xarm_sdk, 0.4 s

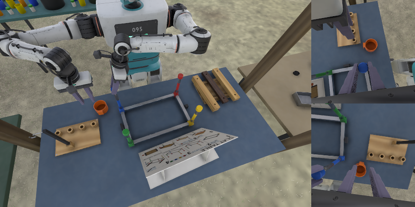R 373 -300 248, 0 0 -100, 4 -100 0, 38. L 339 -172 253, 2 -34 -94, -100 -4 0, 29. Base. Camera 806 -91 854, -48 15 -86, 25 97 3
right.set_servo_cartesian([372.6, -299.9, 247.7, 179.9, 0.1, 2.5])
right.set_gripper_position(254)
left.set_servo_cartesian([339.0, -171.7, 252.9, -179.8, -19.7, -87.7])
left.set_gripper_position(192)
base.move(0.0, 0.0, 0.0)

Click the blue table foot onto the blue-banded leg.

right.set_servo_cartesian([372.8, -299.7, 247.6, 179.9, 0.1, 2.4])
left.set_servo_cartesian([339.1, -171.6, 234.0, -180.0, -20.2, -87.6])
left.set_gripper_position(0)
base.move(-0.1, 0.0, 0.0)
